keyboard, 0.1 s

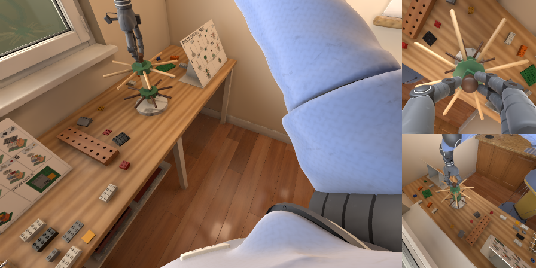R -292 377 800, 0 100 0, -9 0 100, 29, tips 0 -26 176, 15 20 176, -15 29 178. Base. Camera 685, 0 76 65, 100 0 0

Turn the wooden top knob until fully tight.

> q7 z12 thumb 0 -3 1 index 0 3 0
